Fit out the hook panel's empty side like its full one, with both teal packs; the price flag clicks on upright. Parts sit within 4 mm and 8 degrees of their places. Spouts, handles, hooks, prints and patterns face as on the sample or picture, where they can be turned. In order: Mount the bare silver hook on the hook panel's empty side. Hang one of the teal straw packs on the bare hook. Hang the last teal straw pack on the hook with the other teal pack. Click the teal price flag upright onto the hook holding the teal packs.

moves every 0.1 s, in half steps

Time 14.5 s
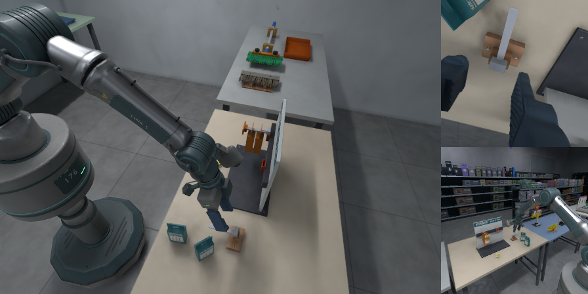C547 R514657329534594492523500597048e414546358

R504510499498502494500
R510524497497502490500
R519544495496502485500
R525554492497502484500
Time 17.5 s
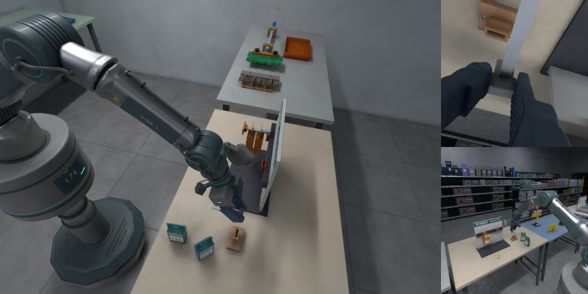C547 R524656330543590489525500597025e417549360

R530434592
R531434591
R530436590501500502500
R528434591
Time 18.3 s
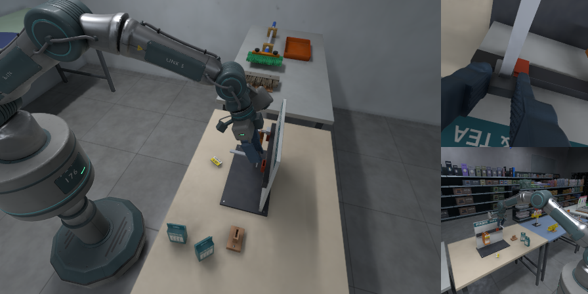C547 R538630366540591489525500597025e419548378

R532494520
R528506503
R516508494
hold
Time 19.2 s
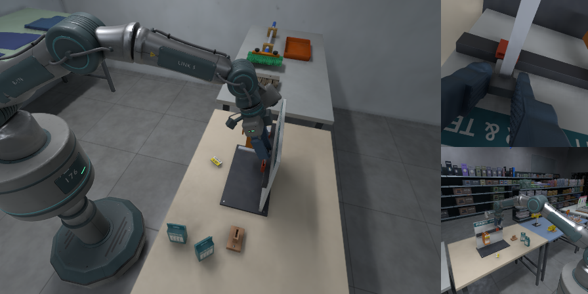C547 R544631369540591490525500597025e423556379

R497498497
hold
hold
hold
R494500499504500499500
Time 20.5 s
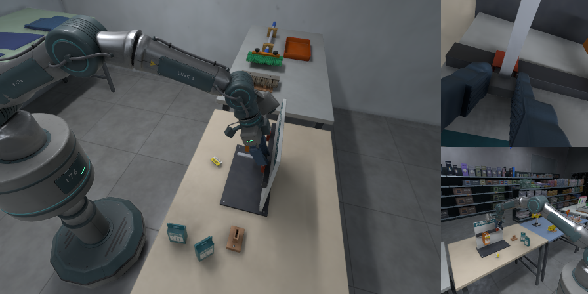C547 R544638368541591494524495597025e424557377

R496520501
R497512500
hold
hold
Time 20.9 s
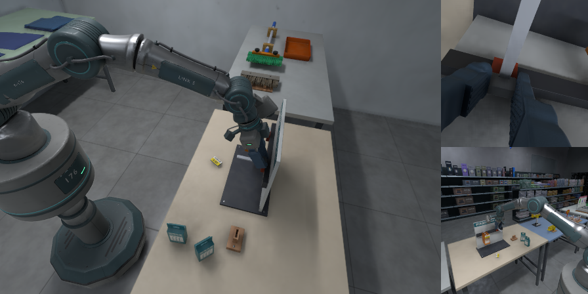C547 R543641368541591494524495597025e424558377

R497500500500500500523
hold
hold
hold
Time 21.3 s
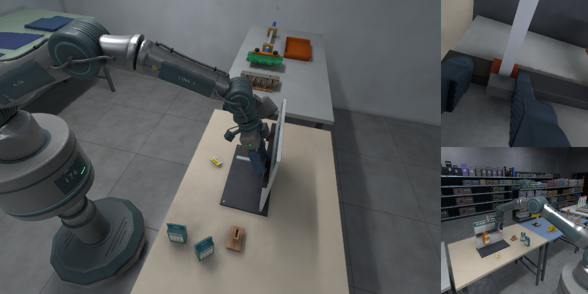C547 R543642368541591494524495597048e424558377

hold
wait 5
R496494498
hold
R496496501
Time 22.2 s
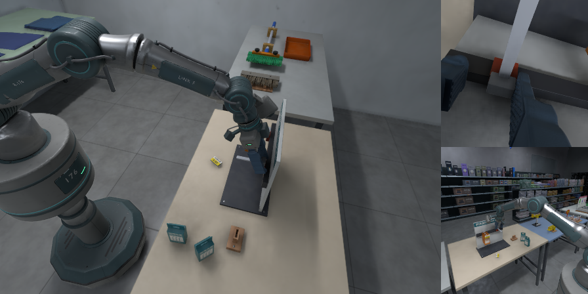C547 R543641368541591494524495597048e424557377

hold
R497498500
R497494500
R497486503
R492472506
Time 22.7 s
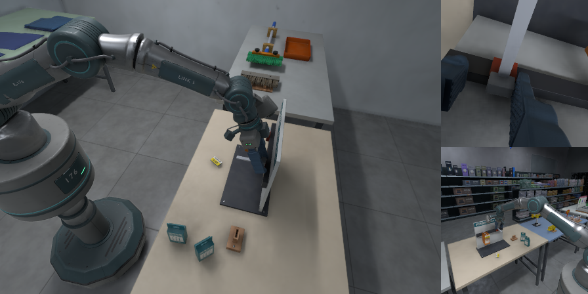C547 R543641369541591494524495597048e424557378

R476458509
R457450504500502500527
R441462479500512500500
R433482454498522501500
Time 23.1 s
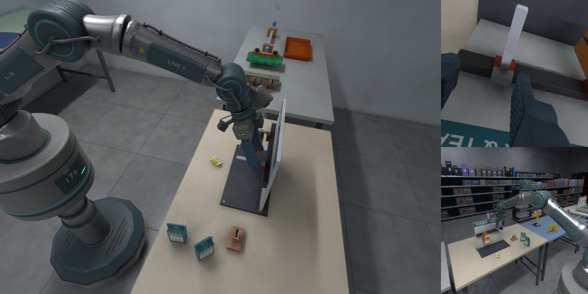C547 R536632369542591493527495596067e418546378

R440502443498532501500
R452508449498536501500
R459512453498538501500
R459512456498540501500
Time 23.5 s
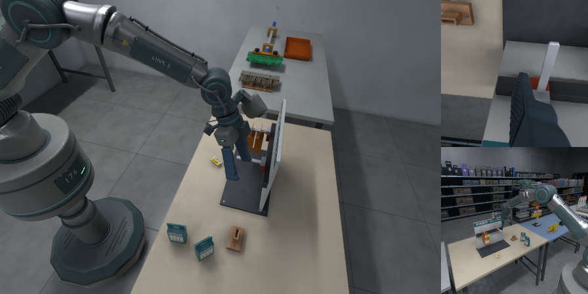C547 R526634358538591483549496587075e413540376

R457514458498540501500
R457514458498538501500
R456514459497538500500
R456514459497540500500
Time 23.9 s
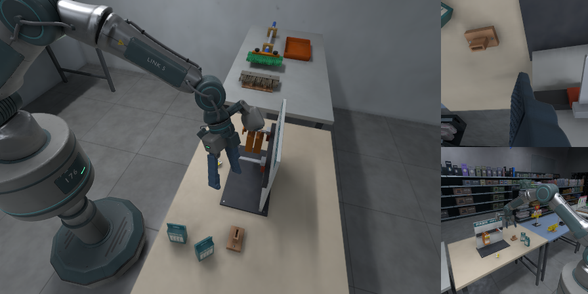C547 R518637349531591473571497571075e411538375

R454516460498540501500
R454518460498538501500
R455520462498538501500
R455520464498540501500
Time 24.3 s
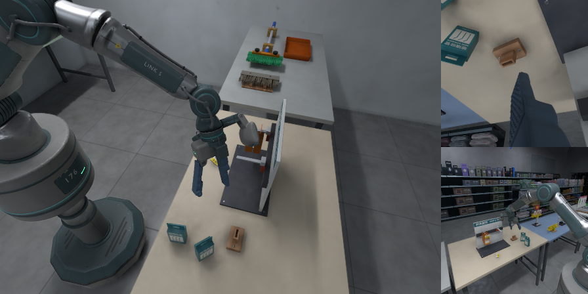C547 R509642341522591464587498549075e411538374

R455520464498540501500
R454520466497538503500
R454520466498538501500
R452522467498538501500
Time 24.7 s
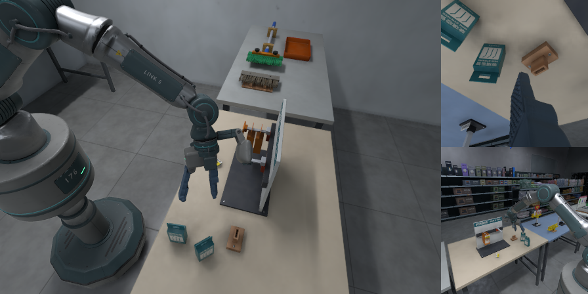C547 R500646334511591459597499523075e412539372

R452524467497538500500
R453526469497538500500
R453528469498536501500
R452530467498530501500
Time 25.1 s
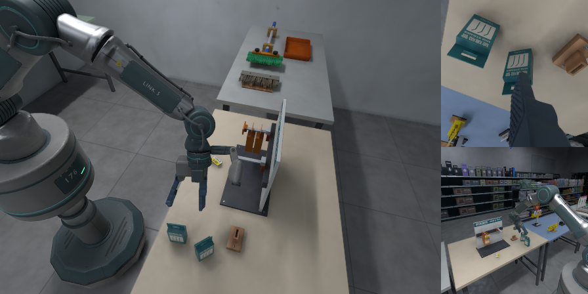C547 R491652328499590457600499496075e413541369

R456526472498520501500
R468516480498510501500
R481506490
hold
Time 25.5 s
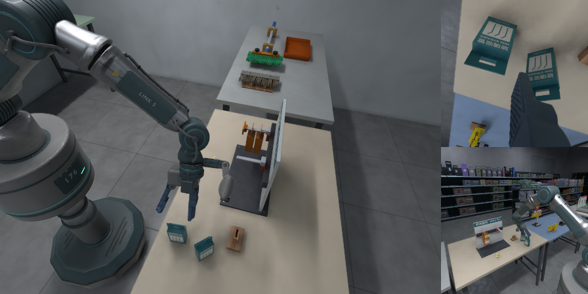C547 R485656323494590457599500486075e413542367

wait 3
R498498501
hold
R500498503
hold
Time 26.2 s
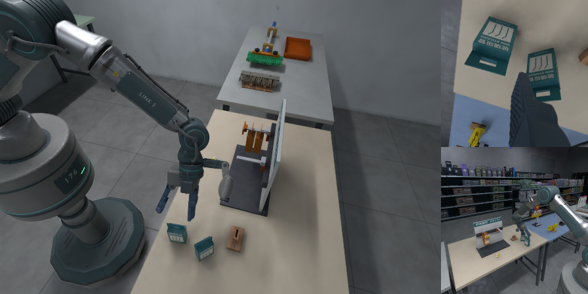C547 R484657323494590456599500487075e413542367

R498498501
hold
R497500500
R496514495
R494534492
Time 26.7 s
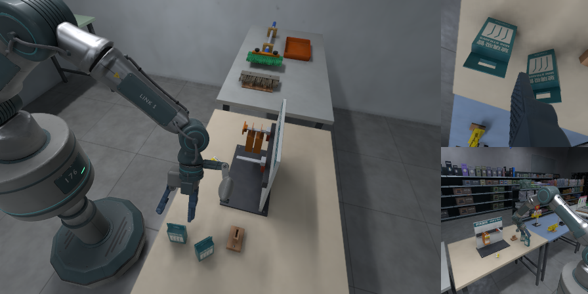C547 R484659323494590456599500486075e413542366

R491554489
R491562489
R492554491
R492542494
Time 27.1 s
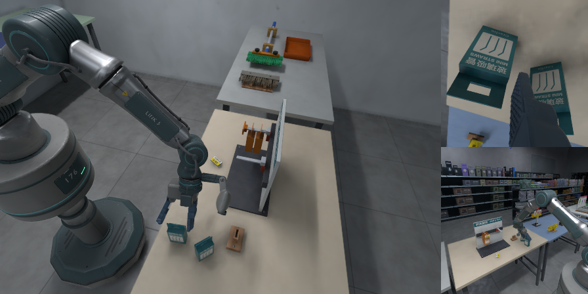C547 R483670320494590456599500487075e417548364

R492530494
R491526495
R492522496
R490520498
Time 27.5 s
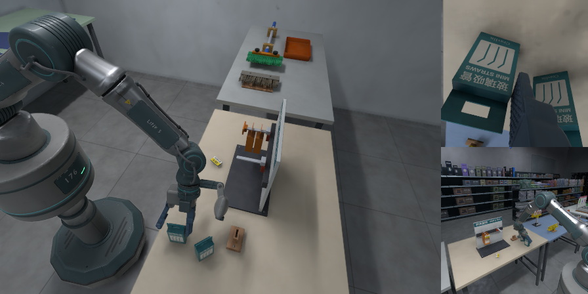C547 R482676319494590456599500487075e419551363

R494512499
R497504500
hold
R498496501500502500477
hold
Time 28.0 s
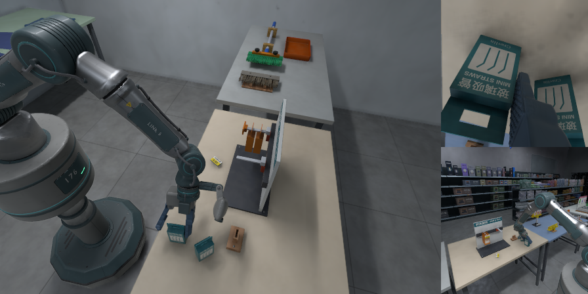C547 R481678319494590456599500486075e419552363

hold
hold
hold
hold
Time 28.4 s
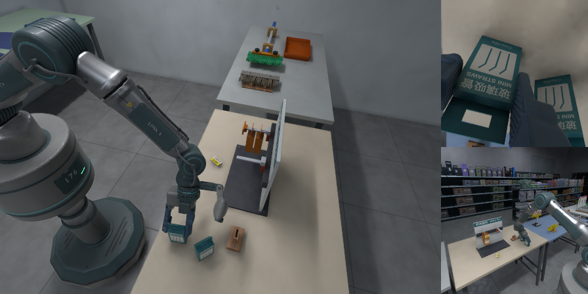C547 R481678319494590456599500486053e419552363

R498476501
R499456506500498500500
R509440524500492500500
R518442544500486500500
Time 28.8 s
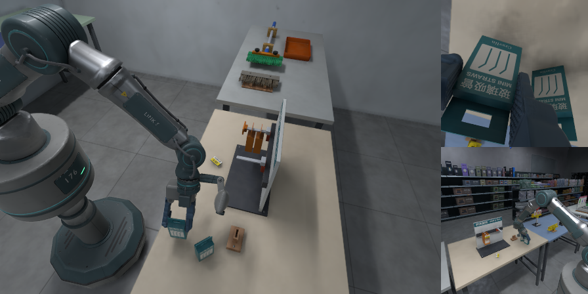C547 R483669322495590456599500489053e417548364

R527456555500476500500
R529474554500466500500
R525486549500462500500
R524486548500460500500
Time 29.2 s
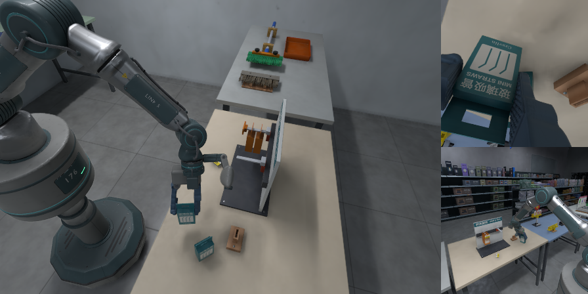C547 R489664333505590456599500512053e415543371

R524486548500462500500
R524486548500462500500
R524486548502462499500
R522486549502460499500
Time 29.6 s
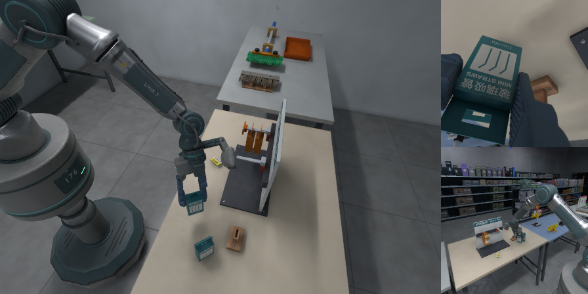C547 R493662341516590459593500536053e413540375

R524486548500460500500
R524486548500462500500
R524486548500462500500
R523486546500462500500
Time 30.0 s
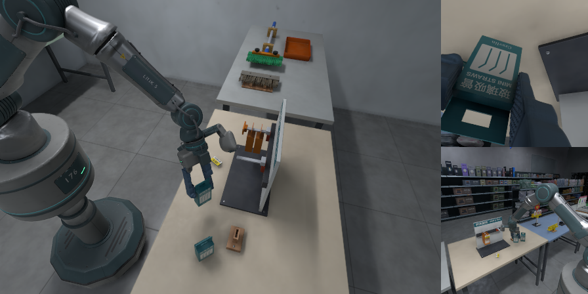C547 R499660351526590464580500560053e411538378

R522486549502460499500
R522486549502460499500
R522486549500462500500
R522486549500462500500
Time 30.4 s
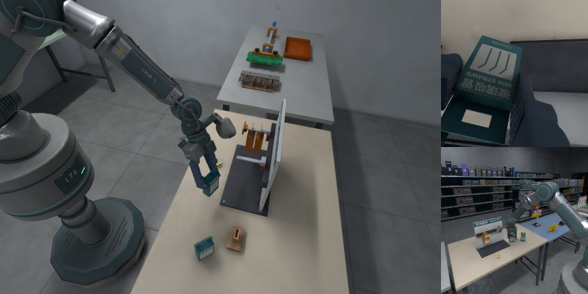C547 R504658361535589473560500580053e410536381

R522488549500462500500
R522486549502462499500
R522486549501464502500
R523486546501466502500
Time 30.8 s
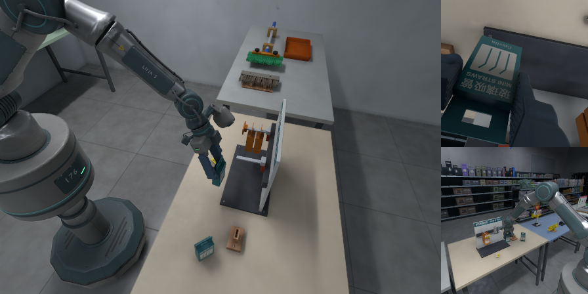C547 R509655371541590483537500593053e409536382

R526488544500476500500
R529488538502486499500
R532490523
R529492504
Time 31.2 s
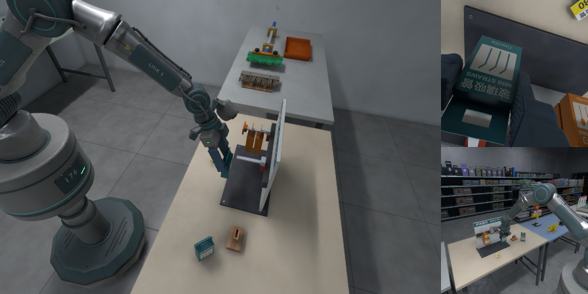C547 R516654379543590489526500597053e411538384

R517496496
R505496496
hold
hold
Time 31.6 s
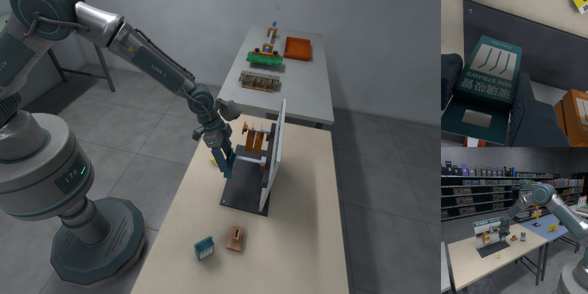C547 R518653378543590489526500597053e412539384

hold
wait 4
R511496494500498500500
R524496491500496500500
R534496488
